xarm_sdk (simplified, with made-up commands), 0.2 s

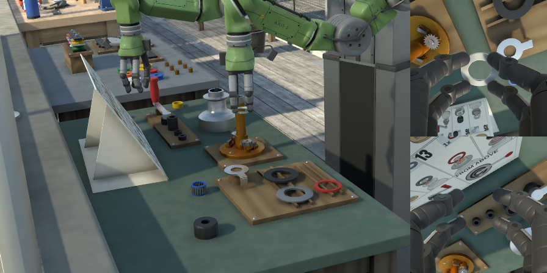R 490 -343 173, 0 0 -100, -79 -62 0, 30, tips 18 -23 147, 18 23 147, -18 23 147, -18 -23 147. L 439 67 185, 1 1 -100, 67 74 1, 18, tips 19 16 146, 18 -18 146, -18 -17 146, -18 19 146. Base. Camera 1449 1293 686, -55 -76 -34, -79 61 -7
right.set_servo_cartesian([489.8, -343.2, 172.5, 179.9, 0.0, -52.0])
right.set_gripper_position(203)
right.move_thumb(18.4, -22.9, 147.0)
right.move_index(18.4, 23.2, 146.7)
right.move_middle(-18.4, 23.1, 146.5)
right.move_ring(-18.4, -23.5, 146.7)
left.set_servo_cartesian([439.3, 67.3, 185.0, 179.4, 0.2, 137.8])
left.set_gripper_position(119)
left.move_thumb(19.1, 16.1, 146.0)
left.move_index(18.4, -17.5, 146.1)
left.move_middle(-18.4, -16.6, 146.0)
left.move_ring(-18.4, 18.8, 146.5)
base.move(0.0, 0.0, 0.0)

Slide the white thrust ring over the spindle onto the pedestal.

right.set_servo_cartesian([490.0, -343.6, 172.3, 179.9, -0.1, -52.0])
right.set_gripper_position(204)
right.move_thumb(18.4, -23.2, 147.1)
right.move_index(18.4, 23.0, 146.7)
right.move_middle(-18.4, 23.4, 146.6)
right.move_ring(-18.4, -23.8, 146.8)
left.set_servo_cartesian([406.0, 19.1, 203.5, 179.9, 0.0, 139.8])
left.set_gripper_position(18)
left.move_thumb(18.5, 8.8, 143.4)
left.move_index(18.4, -5.2, 141.7)
left.move_middle(-18.4, -4.8, 141.7)
left.move_ring(-18.4, 5.4, 141.8)
base.move(-0.1, 0.0, 0.0)
